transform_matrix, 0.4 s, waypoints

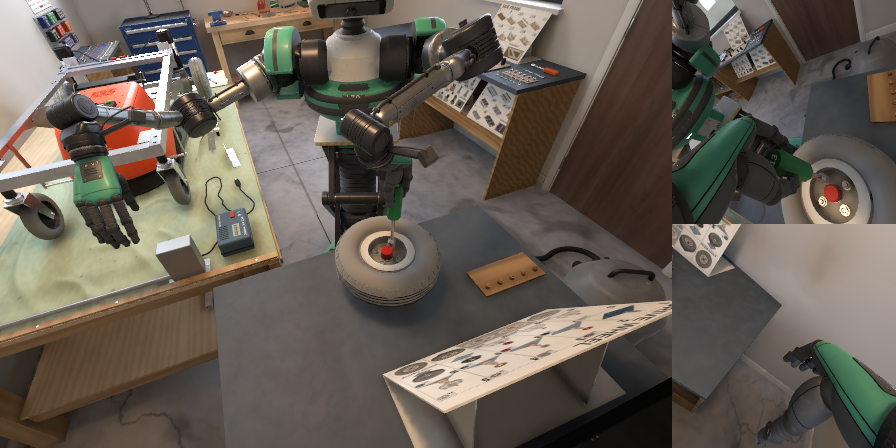R 584 -436 281, 0 0 -100, 89 46 0, 95, tips 15 -8 124, 21 102 126, 4 102 125, -12 103 122, -27 100 104. L 472 103 254, 1 -1 -100, 87 -48 1, 28, tips 15 -25 125, 24 -68 126, 7 -67 126, -10 -43 56, -22 -42 51. Base. Camera 1016 50 690, -72 -11 -69, -8 99 -7
right matrix: -0.462 0.887 0.002 0.584 0.887 0.462 0.003 -0.436 0.002 0.003 -1.000 0.281; gripper: 0.095; thumb: 0.015 -0.008 0.124; index: 0.021 0.102 0.126; middle: 0.004 0.102 0.125; ring: -0.012 0.103 0.122; little: -0.027 0.100 0.104
left matrix: 0.484 0.875 0.010 0.472 0.875 -0.484 -0.006 0.103 -0.001 0.012 -1.000 0.254; gripper: 0.028; thumb: 0.015 -0.025 0.125; index: 0.024 -0.068 0.126; middle: 0.007 -0.067 0.126; ring: -0.010 -0.043 0.056; little: -0.022 -0.042 0.051
base: 0.000 0.000 0.000

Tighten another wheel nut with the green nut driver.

right thumb: 0.015 -0.009 0.124; index: 0.021 0.102 0.125; little: -0.028 0.102 0.104
left matrix: -0.258 0.966 0.012 0.473 0.966 0.258 -0.003 0.103 -0.006 0.010 -1.000 0.254; gripper: 0.039; thumb: 0.015 -0.019 0.125; index: 0.024 -0.074 0.126; middle: 0.007 -0.074 0.126; ring: -0.010 -0.041 0.062; little: -0.021 -0.040 0.056
